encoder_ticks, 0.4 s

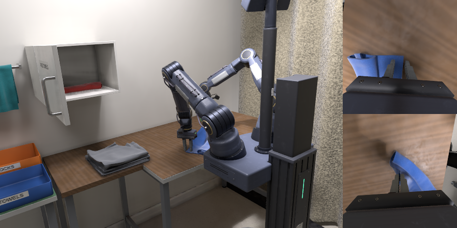R joints 1 48 18 89 -38 59 -52, 508 -123 126, -5 0 -100, -100 3 5, 3. L joints -7 57 5 102 -41 35 -15, 441 86 14, -5 -2 -100, 89 46 -5, 27. Torso joints 538. Base. Camera -726 942 665, 81 -52 -28, -55 -83 -6
2062,2593,2254,3055,1614,2721,1458,3,1963,2695,2107,3205,1579,2447,1879,27,538,0,0,2048

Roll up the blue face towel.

2062,2593,2254,3055,1614,2722,1458,4,2014,2710,2150,3169,1618,2497,1817,0,538,0,0,2048
